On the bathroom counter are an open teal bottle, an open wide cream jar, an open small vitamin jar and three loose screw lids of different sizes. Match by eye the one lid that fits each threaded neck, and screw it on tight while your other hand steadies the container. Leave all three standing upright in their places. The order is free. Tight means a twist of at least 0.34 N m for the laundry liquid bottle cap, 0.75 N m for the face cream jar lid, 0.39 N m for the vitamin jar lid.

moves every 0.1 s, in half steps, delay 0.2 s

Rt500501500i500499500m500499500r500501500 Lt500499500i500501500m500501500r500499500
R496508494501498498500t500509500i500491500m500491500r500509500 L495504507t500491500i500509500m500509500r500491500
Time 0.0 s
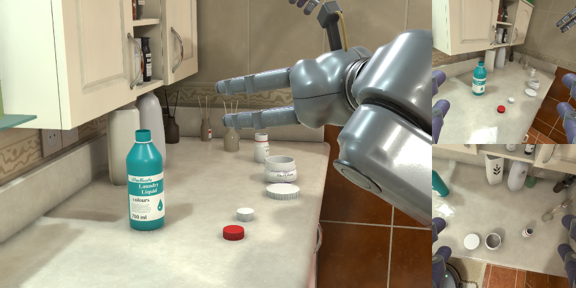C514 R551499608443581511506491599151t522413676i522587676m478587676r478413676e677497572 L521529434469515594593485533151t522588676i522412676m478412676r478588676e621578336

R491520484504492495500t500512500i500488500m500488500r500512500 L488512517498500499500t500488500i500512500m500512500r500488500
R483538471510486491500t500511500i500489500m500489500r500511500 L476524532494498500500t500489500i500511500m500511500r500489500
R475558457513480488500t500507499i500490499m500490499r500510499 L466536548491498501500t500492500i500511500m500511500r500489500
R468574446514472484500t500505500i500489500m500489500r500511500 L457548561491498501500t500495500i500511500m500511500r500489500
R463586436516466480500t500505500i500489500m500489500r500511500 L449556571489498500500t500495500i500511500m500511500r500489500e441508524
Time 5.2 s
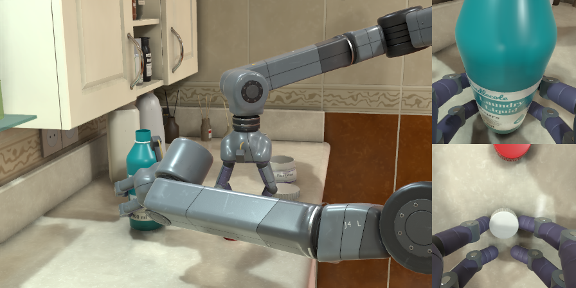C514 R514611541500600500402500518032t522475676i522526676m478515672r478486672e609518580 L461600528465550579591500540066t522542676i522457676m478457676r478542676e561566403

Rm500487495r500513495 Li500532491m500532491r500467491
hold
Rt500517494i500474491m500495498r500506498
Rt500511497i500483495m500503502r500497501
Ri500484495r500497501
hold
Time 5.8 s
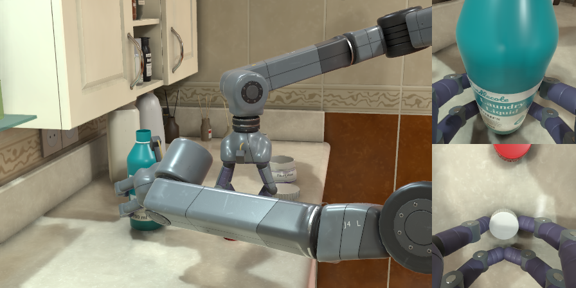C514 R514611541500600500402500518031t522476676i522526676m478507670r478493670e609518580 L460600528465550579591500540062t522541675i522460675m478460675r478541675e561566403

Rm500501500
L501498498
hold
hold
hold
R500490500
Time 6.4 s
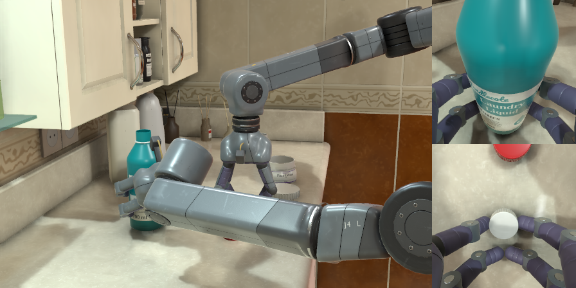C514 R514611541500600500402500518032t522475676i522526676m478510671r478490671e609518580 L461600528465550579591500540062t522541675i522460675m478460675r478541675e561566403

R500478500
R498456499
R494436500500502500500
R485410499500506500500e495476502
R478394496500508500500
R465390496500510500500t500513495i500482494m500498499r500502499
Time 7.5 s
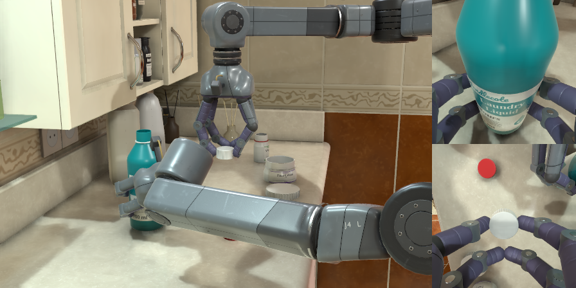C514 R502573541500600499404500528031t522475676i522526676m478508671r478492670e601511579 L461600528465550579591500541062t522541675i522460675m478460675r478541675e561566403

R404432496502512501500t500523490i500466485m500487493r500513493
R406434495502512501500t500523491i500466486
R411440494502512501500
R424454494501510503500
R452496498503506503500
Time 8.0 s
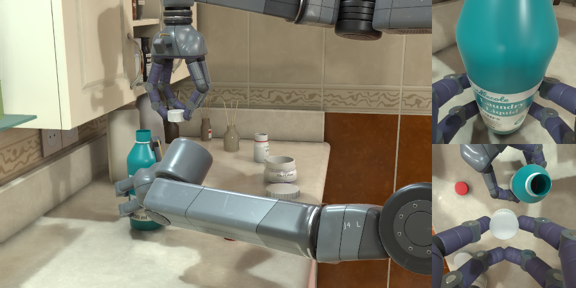C514 R477553540501600499408501539030t522476676i522526676m478507670r478493670e577507566 L460600528465550579591500541062t522541675i522460675m478460675r478541675e561566403

R478534501503504503500
R495538502
R499522502t500517494i500474491m500494498r500505498
R500510500t500511497i500483495m500503502r500497502
hold
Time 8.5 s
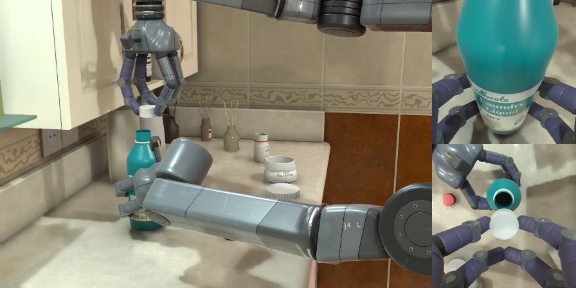C514 R465553539500600500411500545030t522476676i522526676m478507670r478493670e568505557 L460600528465550579591500541062t522541675i522460675m478460675r478541675e561566403

hold
Rm500501500
hold
R499500496
R496500488
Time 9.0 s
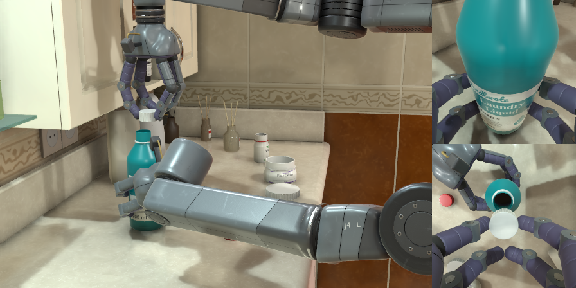C514 R465555539500600500411500545032t522475676i522526676m478510672r478491672e568506557 L460600528465550579591500540062t522541675i522460675m478460675r478541675e561566403

R493502483
R492504480
R493506483
R494508487
R497508490
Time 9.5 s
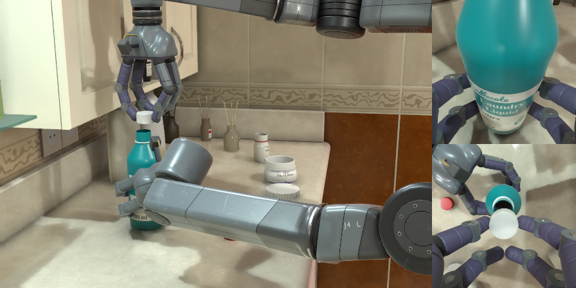C514 R464555536500600500411500545032t522475676i522526676m478510672r478491672e567506555 L460600528465550579591500540062t522541675i522460675m478460675r478541675e561566403

R498508493
R499508496
R501508498
R502508501
R502510501498500499500
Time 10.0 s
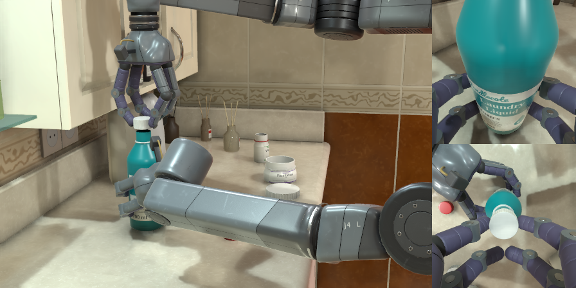C514 R462558534500600500411500545032t522475676i522526676m478510672r478491672e566507554 L460600528465550579591500540062t522541675i522460675m478460675r478541675e561566403

R502508501
R500506500
hold
R501500498
hold
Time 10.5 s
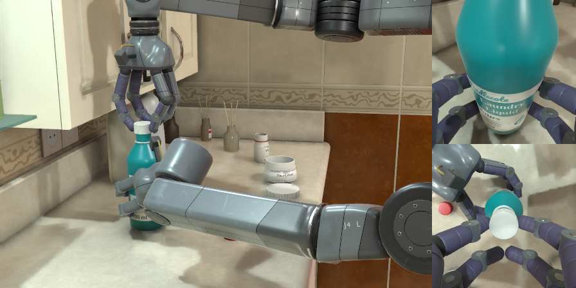C514 R463560534500600499411500545032t522475676i522526676m478510672r478491672e566508554 L460600528465550579591500540062t522541675i522460675m478460675r478541675e561566403

hold
R502502501t500514496i500481494m500497499r500502499
R502506501t500517494i500476492m500493497r500507497
R501508498i500475491
R501508498t500517493m500494497r500506497
R501508498
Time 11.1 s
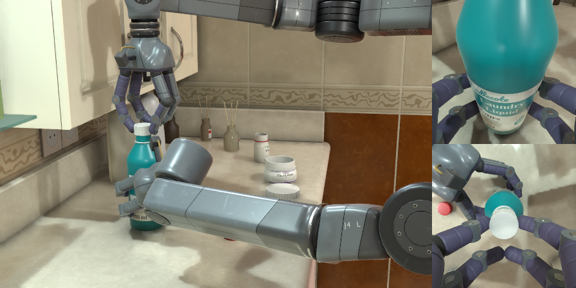C514 R463561534500600499411500545031t522475676i522526676m478508671r478492671e566508554 L460600528465550579591500540062t522541675i522460675m478460675r478541675e561566403

R500506500500502500500
R503504499502514501500
R506502496502530501500
R509502493500552500500
R510502491500570500500t500520492i500470488m500490495r500510495
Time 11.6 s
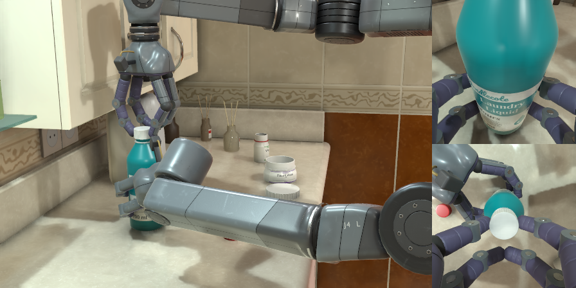C514 R463563534500600500413500549031t522476676i522526676m478508671r478493670e566509555 L460600528465550579591500540062t522541675i522460675m478460675r478541675e561566403

R510502489500584500500t500523491i500465485m500486493r500514493
R509500486500590500500t500527488i500460481m500480489r500519489
R505500485500592500500t500531486i500456477m500477486r500523486
R503502484500594500500t500534483i500452473m500473483r500527483
R500500483500594500500
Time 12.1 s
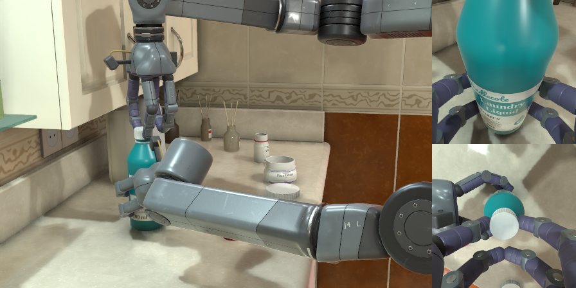C514 R465563531500600500463499593030t522476676i522526676m478507670r478493670e567510556 L461600528465550579591500540062t522541675i522460675m478460675r478541675e561566403

R498500482500596500500
R495500483500598500500
R493500485498598499500
R489500488498596499500
R486500491500598500500
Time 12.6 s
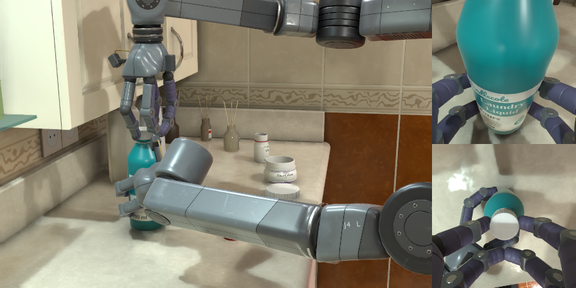C514 R465563527500600501551500586029t522477675i522525676m478507670r478494670e566511554 L461600528465550579591500540062t522541675i522460675m478460675r478541675e561566403

R484500490502602501500
R485500495502602501500
R484500498499602502500
R482500502499604502500
R483500507500606500500
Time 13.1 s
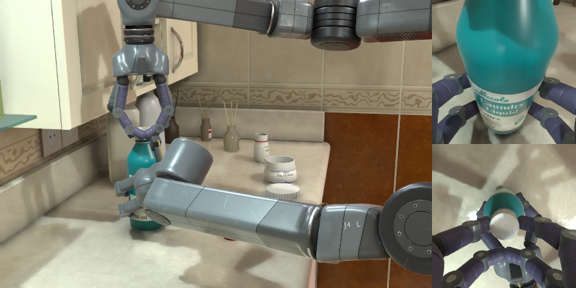C514 R461563524500600501600500508029t522477675i522525676m478507670r478494670e562511550 L460600528465550579591500540062t522541675i522460675m478460675r478541675e561566403

R486500510500606500500
R487500512500606500500
R491500514499604502500
R495500515499600502500
R497500516500592500500
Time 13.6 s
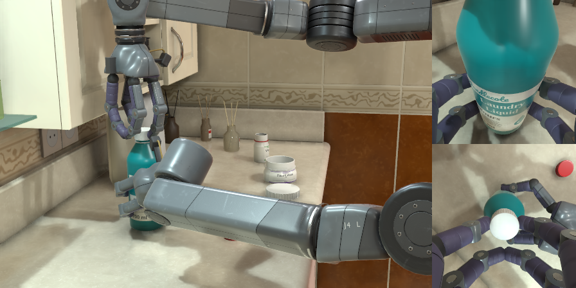C514 R456563526500600500560500420029t522477675i522525676m478507670r478494670e559511545 L460600528465550579591500540062t522541675i522460675m478460675r478541675e561566403

R499500515500584500500
R502500511500576500500
R503500510500568500500
R503500510500558500500
R504500508502550501500
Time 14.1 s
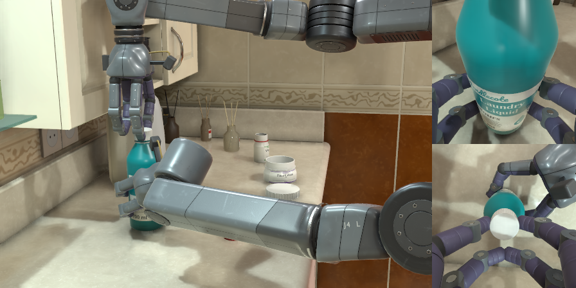C514 R455564530500600500479500402029t522477675i522525676m478507670r478494670e559512546 L460600528465550579591500540062t522541675i522460675m478460675r478541675e561566403

R504500506502540501500
R505500504500534500500
R503500503500528500500
R503500503500522500500
R501500503499516502500
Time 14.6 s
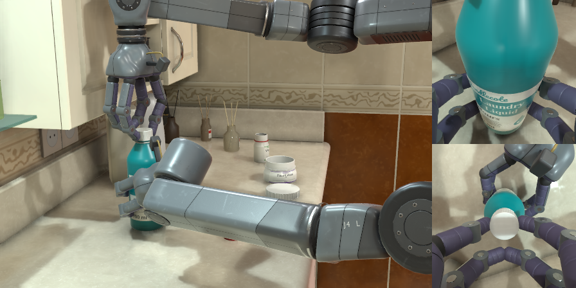C514 R456564532500600500439500421029t521477675i522525676m478507670r478494670e560512547 L461600528466550580592500540062t522541675i522460675m478460675r478541675e561566403

hold
R500500500500504500500
hold
Rt502529487i499457479m500477486r500523486 Lt500482496i500528493m500528493r500473493
Rt501512496i500481494m500490495r500510495 L501498498499496502500t500493499i500512498m500512498r500488498
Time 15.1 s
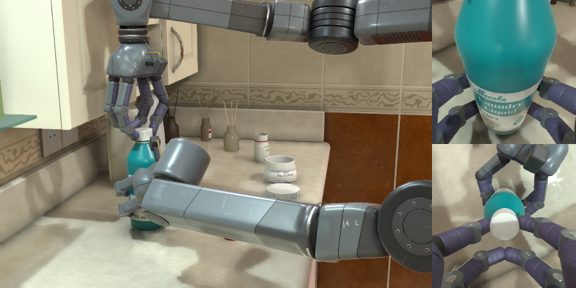C514 R457564533500600500432500427029t520477675i522525676m478507670r478494670e561512547 L461600528467550580592500538062t522540675i522459676m478459676r478540675e561565403

R502500501500502500500t500499500i500500501m500501500r500499500 L500496500499500502500t500501500i500499500m500499500r500501500
R502500501502500501500t500498500i500502500m500502500r500498500 L500498500t500502500i500499500m500499500r500502500
R500498500t500498500i500503500m500502500r500498500 L501498498t500503500i500498500m500498500r500503500
R501494498t500497499i500503499m500503500r500497500 L505496493t500503500i500497500m500497500r500503500
R501486498t501491500i500508499m500516503r500483503 L507496487t500510500i500490499m500490499r500510500
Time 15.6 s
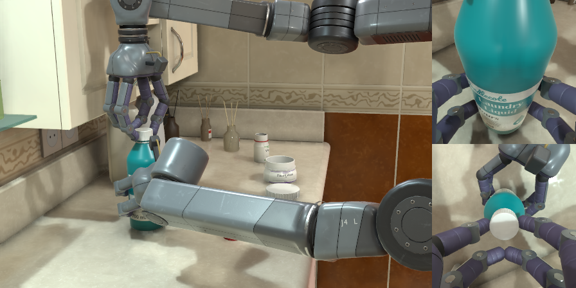C514 R457564533500600500433500426034t519474676i522527677m478509670r478492670e561512547 L461600528468550580593500537067t522543675i522456676m478457676r478543675e560565404

R501478498t502493500i500506499m500519504r500481504 L509496482t500515500i500482499m500485500r500516500
R501474498t502497500i500502500m500518504r500482504 L511494476i500486499r500513500e513516481
R501474498m500511503r500489503 L511494474t500506500i500493500r500507500
R502474501t501500501 L511494476m500498500
R502480501m500503501r500497501 L507496481i500501501
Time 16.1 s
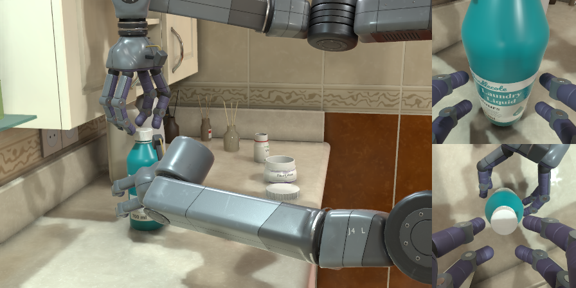C514 R457559533500600501432500426048t521467675i522534675m478527674r478474674e561511547 L462599524466550580592501539098t522558675i522441676m478443676r478557675e563568399

R500486500 L504494489i500501500
R500492500 L502496494
L501500496
R500500500r500499500
hold
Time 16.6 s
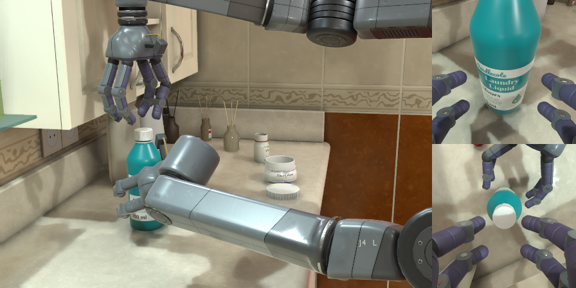C514 R457555533500600501432500426047t522466676i522533676m478532676r478468676e560508547 L464597520466550580592501539099t522559675i522441676m478441676r478559676e564570395

hold
Le489494490
Le474484476
L500498500e468478470
Le468476470
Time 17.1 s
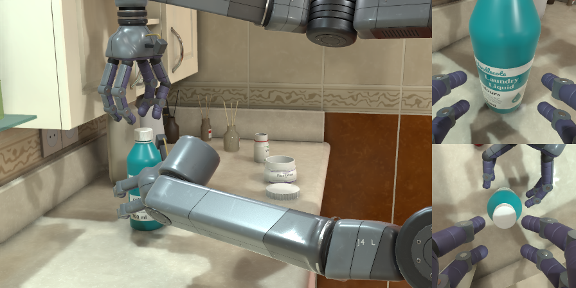C514 R457555533500600501432500426047t522466676i522533676m478532676r478467676e560508547 L464598520466550580592501538099t522559675i522441676m478441676r478559676e563570394

Le468474472
Le469472474
Le470470477
Le471470479
Le472470482
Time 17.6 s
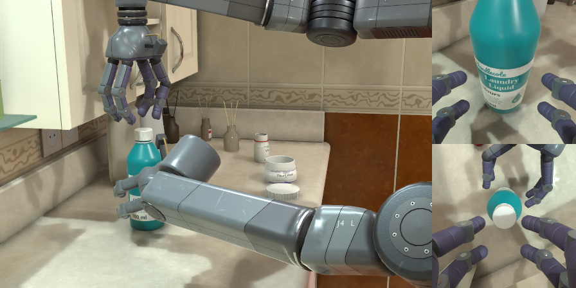C514 R457555533500600501432500426047t522466676i522533676m478532676r478467676e560508547 L464598520466550580592501539099t522559675i522441676m478441676r478559676e555563386

Le472468484
Le474466484
Le475466487
L500500500e476466489
L500500500e481470493
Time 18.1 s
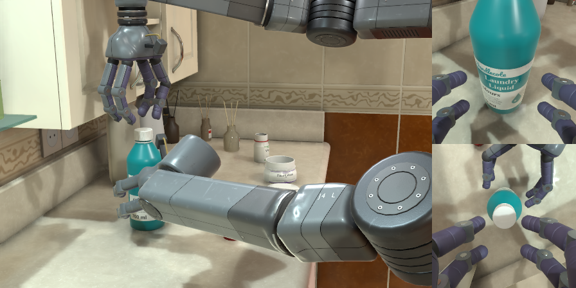C514 R457555533500600501432500426047t522466676i522533676m478532676r478467676e560509547 L464598520466550580592501539099t522559675i522441676m478441676r478559676e547554381

Le491484497
hold
hold
hold
hold
Re501510498
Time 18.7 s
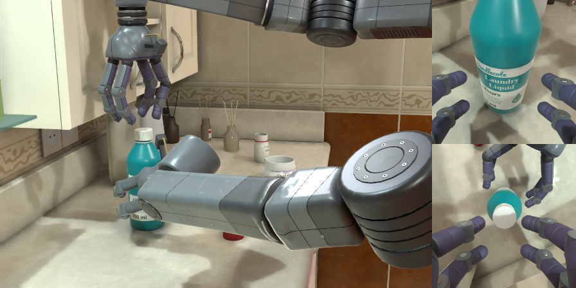C514 R457555533500600501432500426047t522466676i522533676m478532676r478467676e560509547 L464598520467550580592500538099t522559675i522441676m478441676r478559676e543548379

hold
Ri500501500m500501500r500499500e498512495 Lt500499500i500501500m500501500r500498500
R502490501499498502500t500491499i500509500m500510500r500491500 L502496494501500498500t500491500i500510500m500509500r500490500
R509478505501492503500i500510500m500511500r500490500 L509490486499498496500t500488500i500512500m500512500r500487500
R520474522504480506500t500492500 L516486478498492487500i500512500m500512500r500487500
R537484540507464511500m500504500 L524482479499484474500t500490500i500512500m500512500r500488500
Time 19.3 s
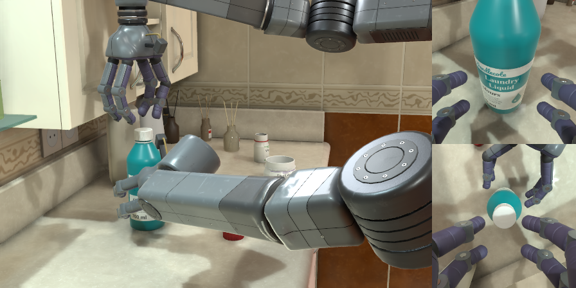C514 R457554533499600500433500426051t522465676i522535676m478535676r478465676e560511547 L464597520467550580592500538094t522557675i522443676m478443676r478556676e543548379

R553504559509450516500 L529484485499478461500t500498500i500504500m500504500r500496500
R564518571513442517500 L529488495499472455500t500490499i500515498m500515498r500486498
R568524577517438517500 L529494502498468453500t500496500i500504500m500504500r500498500
R567522574520436516500 L527494503498466453500
R566520572523438514500 L525496500497466454500t500500501
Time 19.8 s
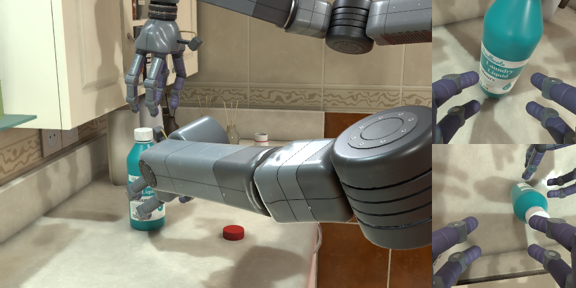C514 R467553546486599507465501406067t522457676i522543676m478543676r478457676e577514564 L470594515468559574581476554065t522543675i522459675m478459676r478540675e539539372

R566516572525438513500 L525496502496464456500
R567514574530438513500 L524496504496460456500
R568514577532440511500 L524496504496460458500
R568514577533442509500 L526496505495458460500
R568514577535444510500 L524496504494456462500
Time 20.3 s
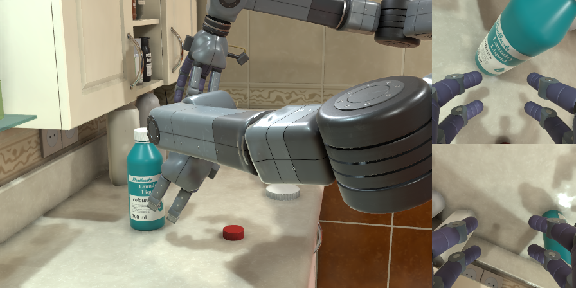C514 R485558567465593515522524406067t522457676i522543676m478543676r478457676e610512581 L477594515473574562542450576059t522539676i522461676m478461676r478539676e536533377

R569512575539444509500 L524496504494456462500
R569512575542446508500 L525496502494456464500
R566514576542448506500 L526496505493454466500
R566516576545448505500 L524498504492452468500
R566518576549450506500 L524498504490452469500
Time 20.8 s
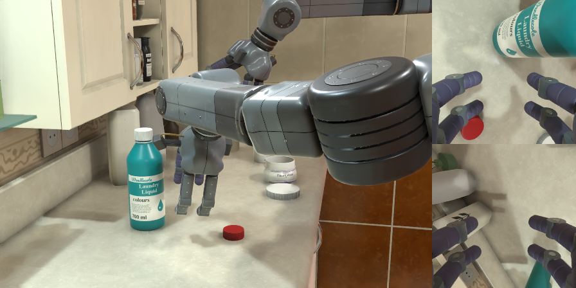C514 R503561588447581523561556444067t522457676i522543676m478543676r478457676e643497584 L485593516480585549488449585059t522539676i522461676m478461676r478539676e534529385

R565520574551452505500 L524498504489452471500
R562520571550456503500 L524498504490452475500
R558522565550460503500 L522498504489454477500
R552524558545466503500e527478482 L520498505490458481500
R541522546537474503500e517488489 L516498503492466487500
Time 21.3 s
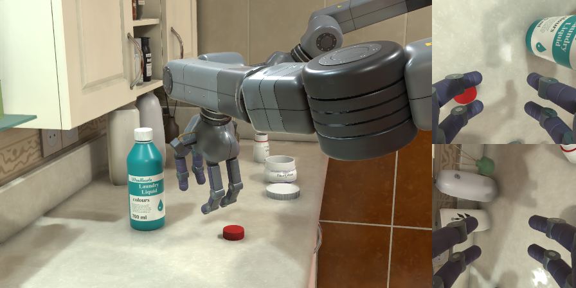C514 R521566609431567529571570507067t522457676i522543676m478543676r478457676e663481576 L492593517486593533438466571059t522539676i522461676m478461676r478539676e534525394

R531518538532480501500e500482494 L512500502493474489500
R527518533530482500500e484468497 L510498501493476489500
R530522534532482501500e481476500 L512498502493472489500
R538532543540478501500 L516498503491464488500
R545544552549474500500 L520500503488458487500
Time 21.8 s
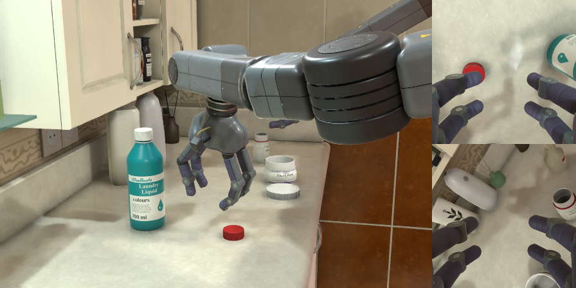C514 R532572622423554533563561548067t522457676i522543676m478543676r478457676e665475573 L496593517491597522415481549059t522539676i522461676m478461676r478539676e536523402

R548556557557474501500 L523502506486454486500
R544570556561476500500 L523510506485450488500
R529580555559480500500 L522526504484452490500
R515584554553484500500 L518540502486456491500
R498572542539488499500 L513544500489470494500
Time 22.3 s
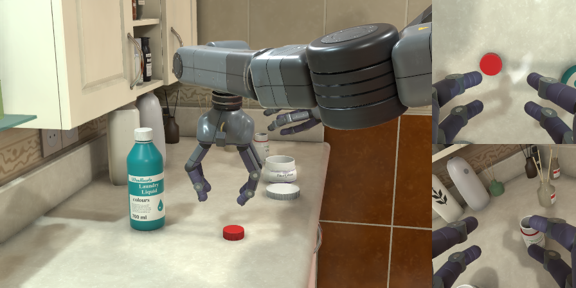C514 R543584636414537536547529583067t522457676i522543676m478543676r478457676e663483577 L502594518497600508401496512059t522539676i522461676m478461676r478539676e538522412

R486554529522494499500 L506540500494486498500
R484534516509500499500 L503528499498494499500
R490518505504502499500 L503516497
R496504501
R498500499 L501502498
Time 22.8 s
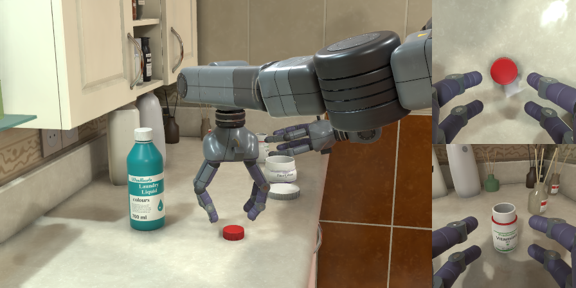C514 R543602646411527536538501593067t522457676i522543676m478543676r478457676e650498583 L505604518500600499401500487059t522539676i522461676m478461676r478539676e543525420

hold
hold
R493502502 L500502500
R487504506 L498508499
R480510510 L498514499502500501500
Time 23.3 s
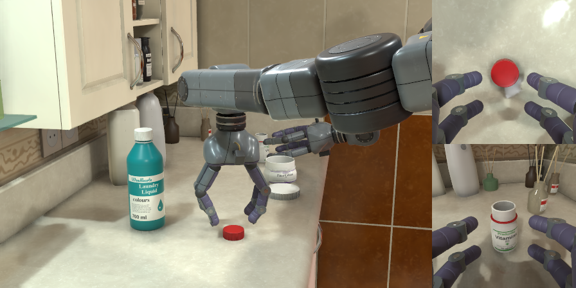C514 R542603647411526537539500592067t522457676i522543676m478543676r478457676e649499583 L505605518500600500401500487059t522539676i522461676m478461676r478539676e543525420

R473514512 L498520499
R473516512 L499520497
R476514508 L499518497
R485510505 L499512497
R491506501 L501506498
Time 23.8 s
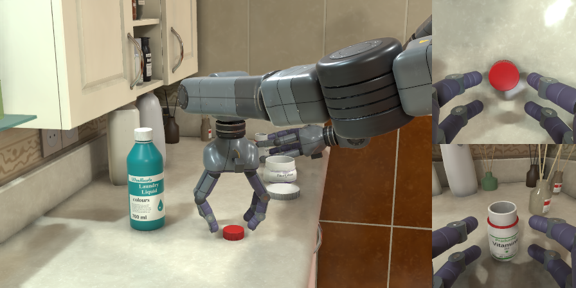C514 R536606649411526537539500592067t522457676i522543676m478543676r478457676e644504584 L505609518500600500401500487059t522539676i522461676m478461676r478539676e544527420

L502502501
hold
R500498500 L500500500
hold
hold
